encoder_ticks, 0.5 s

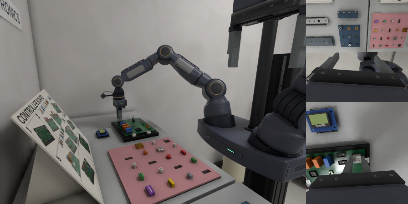R joints 26 45 6 68 -26 62 -16, 545 -431 40, 0 0 -100, 10 -100 0, 24. L joints -11 4 -4 81 -20 98 4, 392 289 358, 0 0 -100, 0 -100 0, 110. Torso joints 530. Base. Camera 686 510 347, -35 -91 -21, -94 35 1
2341,2556,2113,2827,1758,2751,1862,24,1926,2091,2002,2965,1822,3159,2098,110,530,0,0,2048

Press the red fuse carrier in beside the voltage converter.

2341,2555,2112,2829,1757,2749,1862,39,1926,2090,2002,2965,1822,3160,2098,110,530,0,0,2048
